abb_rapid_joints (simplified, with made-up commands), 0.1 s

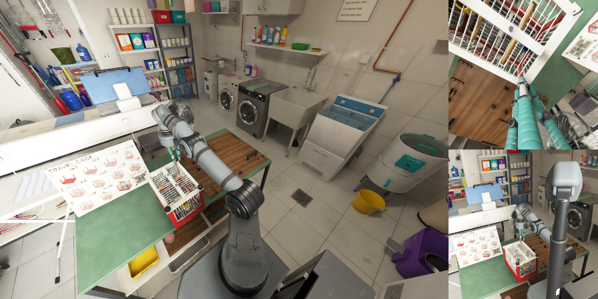R joints 42 -49 68 19 -38 114 161, 683 -49 210, 0 0 -100, 21 98 0, 23. Torso joints 846. Base. Camera 6 116 848, 59 -47 -66, -62 -78 0
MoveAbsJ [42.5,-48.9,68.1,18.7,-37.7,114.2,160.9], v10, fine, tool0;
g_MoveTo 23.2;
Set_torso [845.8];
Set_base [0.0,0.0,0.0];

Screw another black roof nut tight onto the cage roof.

MoveAbsJ [41.9,-48.2,67.9,18.9,-37.7,114.3,160.3], v30, fine, tool0;
g_MoveTo 33.4;
